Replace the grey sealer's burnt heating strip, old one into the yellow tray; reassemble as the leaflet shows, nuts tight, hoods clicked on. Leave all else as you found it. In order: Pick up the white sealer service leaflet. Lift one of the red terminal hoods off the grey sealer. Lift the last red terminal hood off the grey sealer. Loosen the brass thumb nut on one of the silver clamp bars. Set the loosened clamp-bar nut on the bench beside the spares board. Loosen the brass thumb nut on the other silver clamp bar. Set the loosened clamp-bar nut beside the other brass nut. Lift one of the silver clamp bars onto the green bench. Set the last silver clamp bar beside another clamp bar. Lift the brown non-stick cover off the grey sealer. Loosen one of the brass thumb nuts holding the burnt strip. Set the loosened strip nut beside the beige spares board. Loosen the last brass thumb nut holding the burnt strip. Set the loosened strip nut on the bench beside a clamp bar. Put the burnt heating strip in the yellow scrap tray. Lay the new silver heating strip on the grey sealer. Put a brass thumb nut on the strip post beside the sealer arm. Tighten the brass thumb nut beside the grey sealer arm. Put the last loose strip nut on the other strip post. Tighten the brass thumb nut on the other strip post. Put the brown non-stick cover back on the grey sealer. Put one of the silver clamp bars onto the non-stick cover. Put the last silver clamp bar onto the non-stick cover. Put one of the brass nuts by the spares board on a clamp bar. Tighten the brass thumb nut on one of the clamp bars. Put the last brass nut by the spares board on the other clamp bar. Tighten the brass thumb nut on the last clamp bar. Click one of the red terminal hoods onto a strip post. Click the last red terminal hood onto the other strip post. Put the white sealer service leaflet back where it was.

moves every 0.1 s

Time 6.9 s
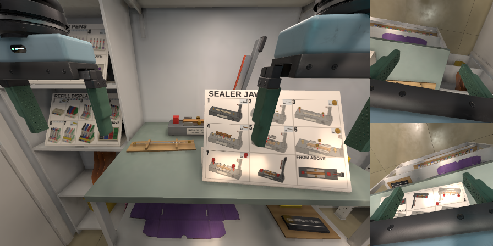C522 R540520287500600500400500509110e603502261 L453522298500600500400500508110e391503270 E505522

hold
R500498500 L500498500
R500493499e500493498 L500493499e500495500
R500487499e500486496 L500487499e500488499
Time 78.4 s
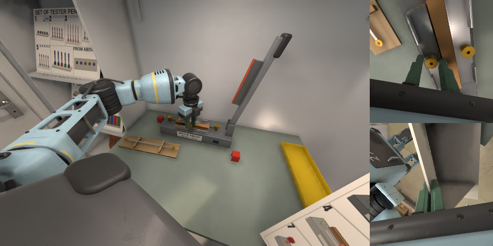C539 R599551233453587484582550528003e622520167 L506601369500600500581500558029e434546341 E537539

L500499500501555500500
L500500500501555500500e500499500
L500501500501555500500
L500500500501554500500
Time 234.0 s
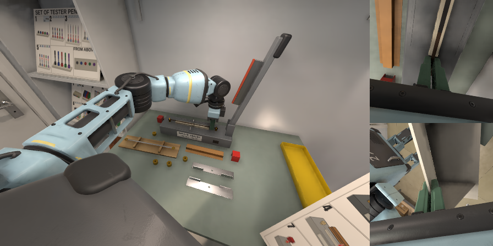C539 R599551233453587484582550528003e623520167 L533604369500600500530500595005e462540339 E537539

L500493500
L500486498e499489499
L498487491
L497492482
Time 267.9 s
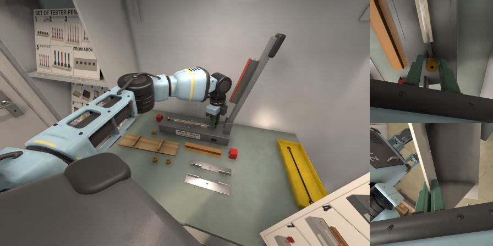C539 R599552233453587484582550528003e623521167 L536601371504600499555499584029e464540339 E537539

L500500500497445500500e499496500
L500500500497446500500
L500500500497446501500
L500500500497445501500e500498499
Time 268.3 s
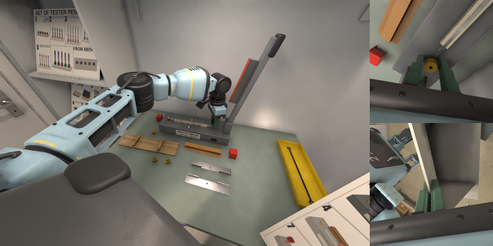C539 R599552233453587484582550528003e623521167 L536601371504600499477502597029e464539339 E537539

L500500500497445500500
L500500500497446500500e500496500
L500500500497446500500
L500499500497445500500
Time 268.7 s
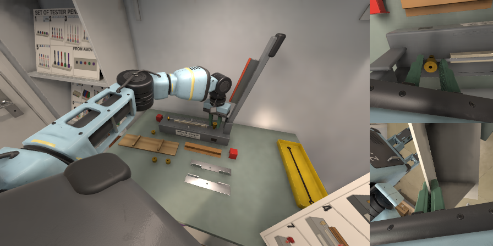C539 R599551233453587484582550528003e623521167 L536601371504600499413504549029e464538339 E537539

L500500500497447501500e502498499
L500501500497455501500
L500499500498465500500
L499500500499480500500
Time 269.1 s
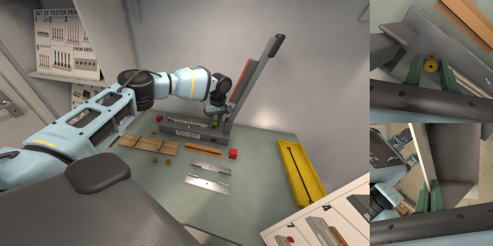C539 R599552233453587484582550528003e623521167 L536602371504600499402503483029e465538339 E537539

hold
hold
L500500500500500500470
hold
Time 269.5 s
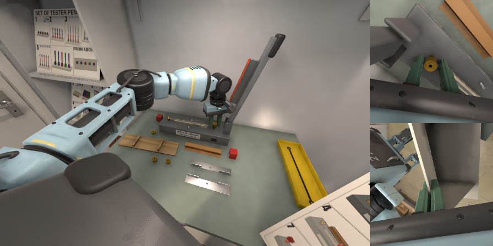C539 R599552233453587484582550528003e623521167 L536601371504600499403504477022e465538339 E537539

hold
hold
L499500499500503500500
L499500499501514499500e499497501
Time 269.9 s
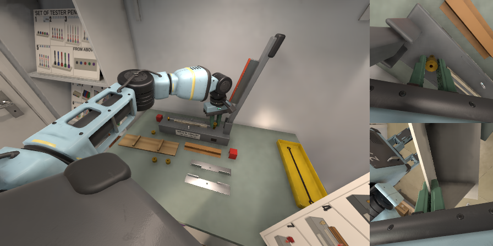C539 R599552233453587484582550528003e623521167 L536601371503600499402503478021e465538339 E537539

L499501499501527499500
L499501500502541499500
L499501500503550499500
L499501499503555498500e496500501
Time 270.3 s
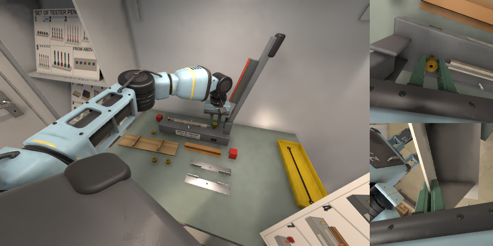C539 R599552233453587484582550528003e622521167 L536601371503600499406503533021e465538339 E537539

L499501499502556498500
L499501499502556499500
L499501499502555499500
L499501500502555499500e498501500
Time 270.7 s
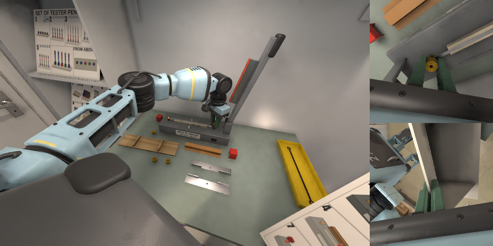C539 R599552233453587484582550528003e623521167 L536601371503600499460502592021e465539339 E537539

L499501500502556499500
L499501500503555499500
L499501500503554499500
L499500500503555500500e498501499
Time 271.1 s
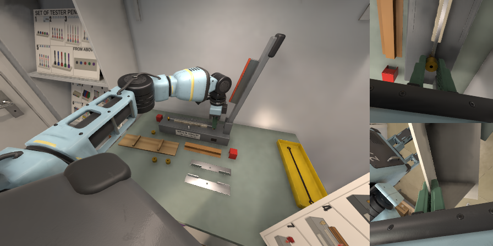C539 R599552233453587484582550528003e623521167 L536601371504600498541500591020e464540339 E537539

L499500500504554500500
L499500499504555499500
L499500499504555499500e498500501
L499500499504555499500
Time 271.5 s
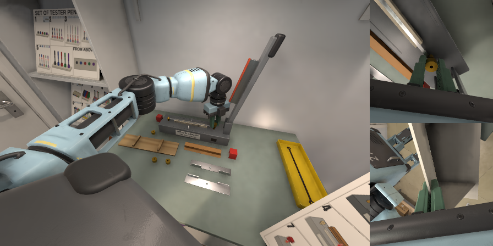C539 R599552233453587484582550528003e622521167 L536601371503600498595498533020e465541339 E537539

L499500499504555498500
L499500500503555498500e497501501
L499500500503553498500
L499500500502545498500
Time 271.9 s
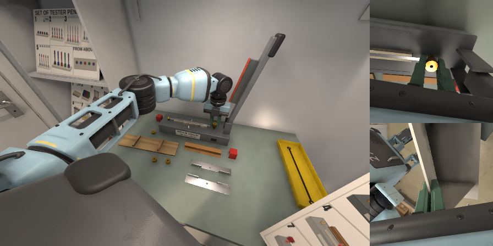C539 R599552233453587484582550528003e622521167 L536601371503600499588497453019e465541339 E537539

L499500500501535499500
L499500500501520499500
hold
hold
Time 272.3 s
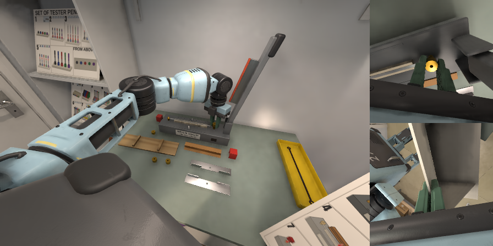C539 R599552233453587484582550528003e622521167 L536601371503600500568498427019e465542339 E537539

L499500500499500499510
hold
hold
hold
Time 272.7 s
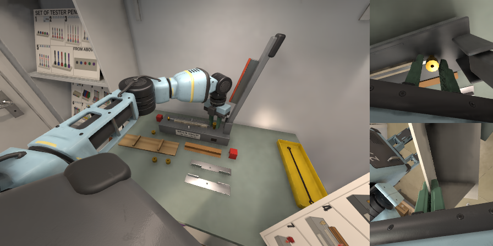C539 R599552233453587484582550528003e623521167 L536601371503600499568497427029e465542339 E537539

L500500499500497500500e499496500
L500500499499486500500e499496500
L500500500499472500500
L500500501498459500500
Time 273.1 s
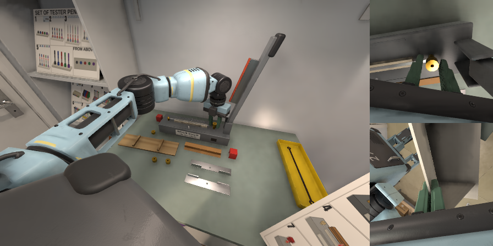C539 R599551233453587484582550528003e623521167 L536601371503600499582497443029e464541339 E537539

L500500500497451500500e500498500
L500500500497446501500
L500499500497446501500
L500500499497446501500e499498499
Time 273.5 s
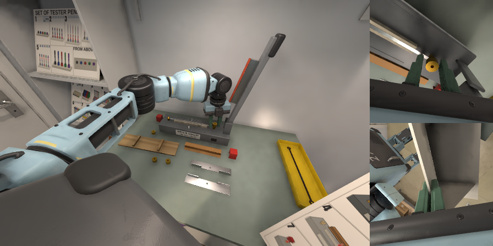C539 R599552233453587484582550528003e623521167 L536601371504600499599497517029e464541339 E537539

L500500500497445500500
L500500500497445500500
L500501500497446501500e502498500
L500500500497445501500
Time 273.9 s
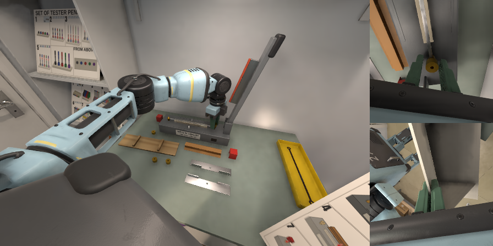C539 R599552233453587484582550528003e623521167 L536602371504600499555499584029e464541339 E537539

L500499500497446501500
L499499500497446500500e501496501
L500500500497445500500
L500500500497445500500
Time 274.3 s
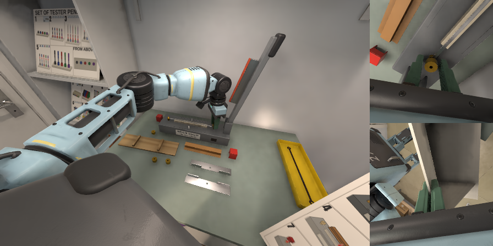C539 R599551233453587484582550528003e623521167 L536601371504600499476502597029e464539339 E537539

L500500500497446501500e501497499
L500500500497446501500
L500499500497445500500
L500500500497445500500e500496500
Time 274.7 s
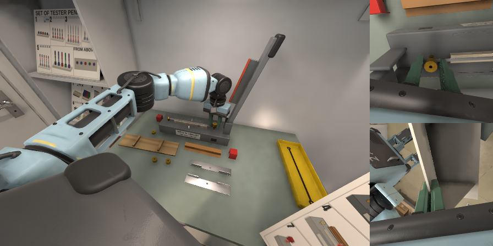C539 R599552233453587484582550528003e623521167 L536602371504600499413504549029e464539339 E537539

L500499500497447500500
L500500500497455501500
L500500500498465501500
L500500500499480500500
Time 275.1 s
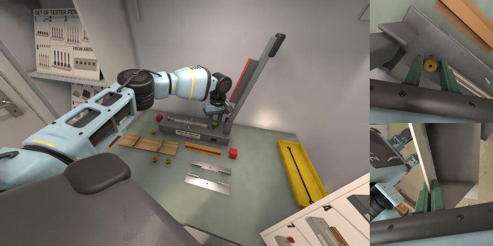C539 R599551233453587484582550528003e623521167 L536601371503600499401503483029e465537339 E537539

L500500500
hold
L500500500500501500470
hold
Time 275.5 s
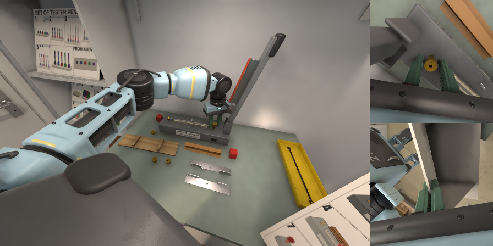C539 R599551233453587484582550528003e623521167 L536601371504600499403504477025e465537339 E537539

L500500500500500500500
hold
L499500500500502500500
L499500500501514500500e500498500
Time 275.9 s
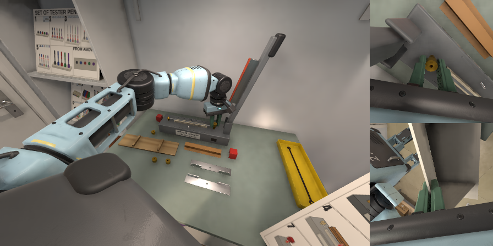C539 R599552233453587484582550528003e622521167 L536601371503600499402503479021e465537339 E537539

L499500500502527499500
L499500500502541499500
L499500499502550498500e497502501
L499500499503554498500
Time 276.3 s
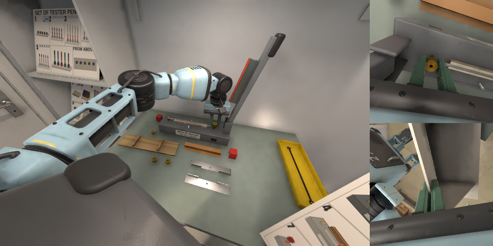C539 R599552233453587484582550528003e622521167 L536601371503600499406503534021e465538338 E537539

L499500499503555498500
L499500500502556499500e497502500
L499500500502556499500
L499500500503555499500
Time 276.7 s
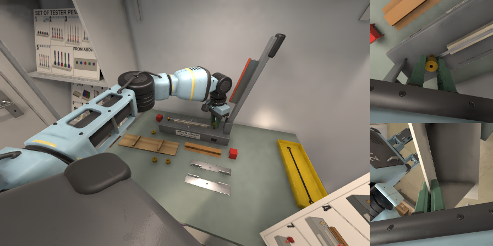C539 R599552233453587484582550528003e623521167 L536601371504600499461502592021e465539339 E537539

L499500500503555499500e499502501
L499500499502555499500
L499500500503554500500
L499500500503554500500e500499499
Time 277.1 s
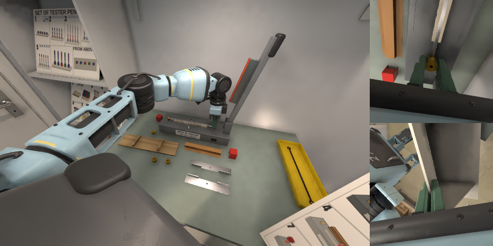C539 R599552233453587484582550528003e622521167 L536601371504600498540500591020e464541339 E537539

L499500500504555499500
L499500500504555499500
L499500499504554499500
L499500499504555499500e496500500
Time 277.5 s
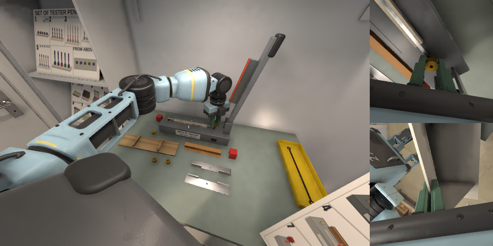C539 R599552233453587484582550528003e622521167 L536601371503600498595498533020e465541339 E537539

L499500499504555498500
L499500499503555498500
L499500499503553498500e496500501
L499500499502546498500
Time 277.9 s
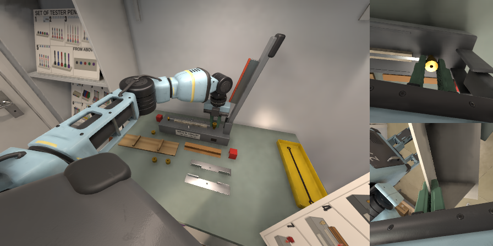C539 R599552233453587484582550528003e622521167 L536602371502600499588497453020e465542339 E537539

L499500499501535498500
L499500500501519499500
L499500500500506499500
hold
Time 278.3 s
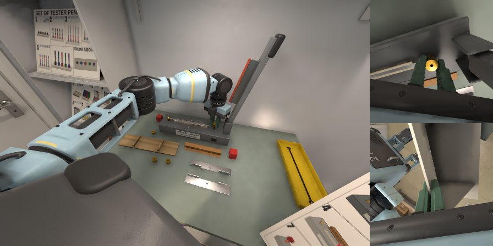C539 R599552233453587484582550528003e623521167 L536602371503600500568498427019e464542339 E537539

L499500500499500499500
hold
hold
L500500500499500499510
hold
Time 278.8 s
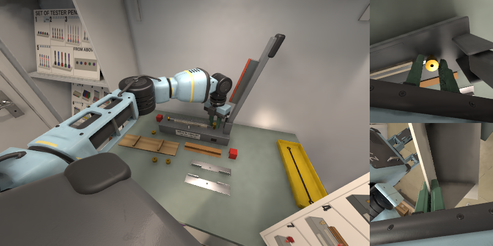C539 R599552233453587484582550528003e623521167 L536602371503600499568498427029e465542339 E537539

L500500500
hold
L500500500500497500500
L500500500499486500500
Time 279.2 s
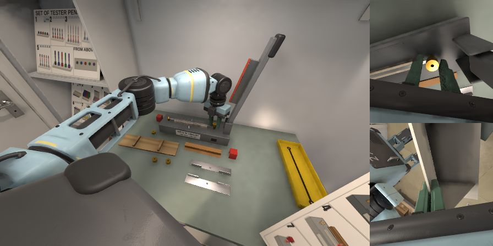C539 R599552233453587484582550528003e623521167 L536602371503600499571497430029e464542339 E537539

L500500500499473500500e500497500
L500500500498459500500
L500499500497450500500
L500500500497447501500e502499500
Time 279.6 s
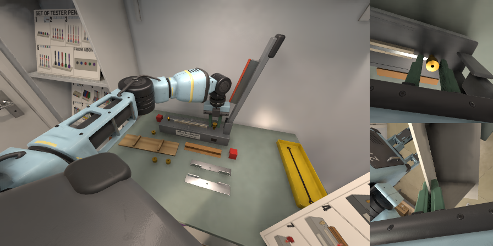C539 R599552233453587484582550528003e623521167 L536602371504600499599496486029e464542339 E537539

L500500500497445501500
L500500499497445501500e501497500
L500500500497446501500
L500499500497446500500
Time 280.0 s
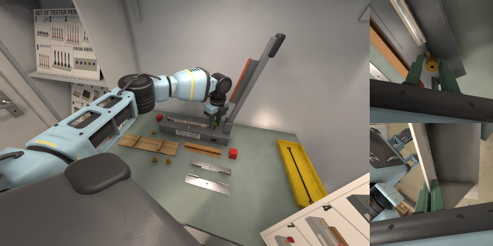C539 R599552233453587484582550528003e623521167 L536601371504600499578498563029e465541339 E537539

L500500500497445500500e499497500
L500500500497445501500
L501499500497446501500
L500501500497446501500e499497499
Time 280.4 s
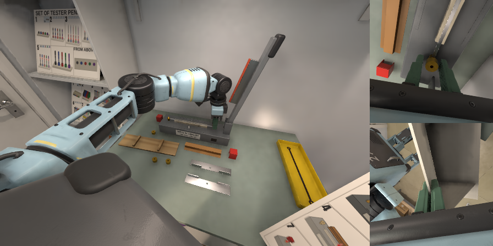C539 R599552233453587484582550528003e623521167 L536602371504600499507501600029e465540339 E537539

L499500500497446500500
L500499500497445500500
L500500500497445501500e500497499
L500500500497445501500
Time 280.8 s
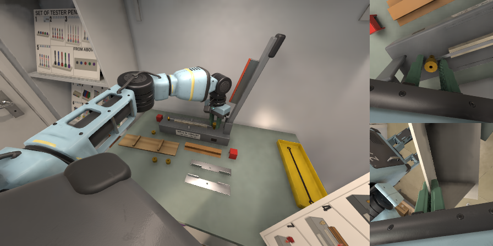C539 R599552233453587484582550528003e623521167 L536602371504600499432503573029e464539339 E537539

L500500500497446501500
L500500500497446500500e501496500
L500500500497447500500
L500499500498454500500
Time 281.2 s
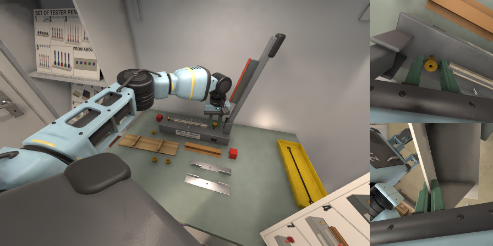C539 R599552233453587484582550528003e623521167 L536601371504600499400504502029e465537339 E537539

L499500500498465500500
L500500500499480500500
L500500500
hold
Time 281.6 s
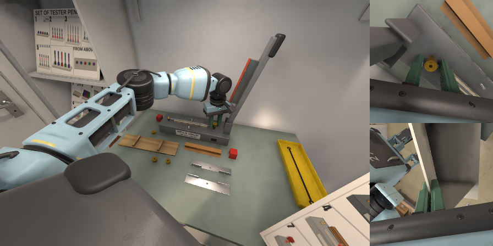C539 R599552233453587484582550528003e623521167 L536601371504600499403504477029e464538339 E537539

L499500500500501500470
hold
L499500500
hold
